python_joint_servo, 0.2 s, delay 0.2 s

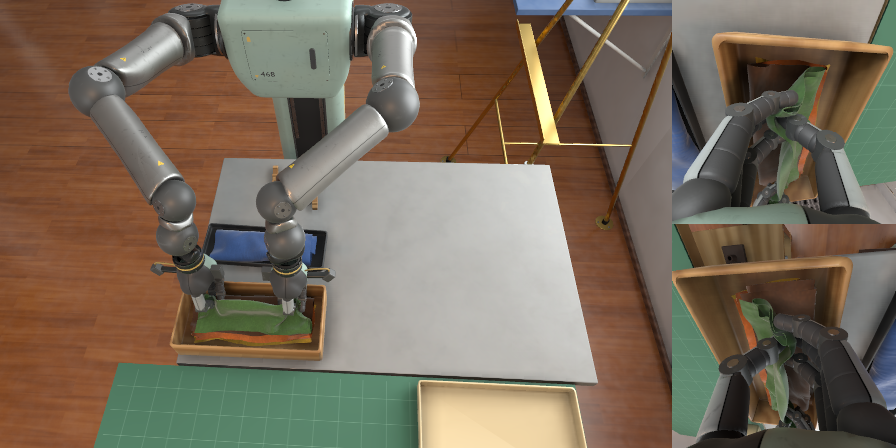R joints 109 20 -119 75 -66 18 -34, 665 -147 848, 14 5 -99, -99 0 -14, 0, tips 0 -4 144, 23 -1 144, 0 12 149, -23 -2 143. L joints 107 6 -117 66 -67 19 -28, 668 37 849, 15 -4 -99, 99 -1 15, 0, tips 0 0 144, 23 5 143, 0 -16 149, -23 5 143. Torso joints 604. Base. Camera 1105 197 1870, -54 -6 -84, -6 100 -4
right.servo_j([1.909, 0.351, -2.078, 1.316, -1.148, 0.313, -0.585])
right.gripper.move(0.000)
right.move_thumb(0.000, -0.004, 0.144)
right.move_index(0.023, -0.001, 0.144)
right.move_middle(0.000, 0.012, 0.149)
right.move_ring(-0.023, -0.002, 0.143)
left.servo_j([1.869, 0.096, -2.037, 1.153, -1.171, 0.331, -0.484])
left.gripper.move(0.000)
left.move_thumb(0.000, 0.000, 0.144)
left.move_index(0.023, 0.005, 0.143)
left.move_middle(0.000, -0.016, 0.149)
left.move_ring(-0.023, 0.005, 0.143)
torso.move(0.604)
base.move(0.000, 0.000, 0.000)

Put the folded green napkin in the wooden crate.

right.servo_j([1.911, 0.346, -2.079, 1.304, -1.151, 0.320, -0.591])
right.gripper.move(0.003)
right.move_thumb(0.000, -0.014, 0.145)
right.move_index(0.023, 0.011, 0.146)
right.move_middle(0.000, 0.010, 0.146)
right.move_ring(-0.023, 0.010, 0.146)
left.servo_j([1.871, 0.090, -2.039, 1.139, -1.174, 0.339, -0.491])
left.move_thumb(0.000, 0.012, 0.146)
left.move_index(0.023, -0.009, 0.147)
left.move_middle(0.000, -0.006, 0.146)
left.move_ring(-0.023, -0.008, 0.147)
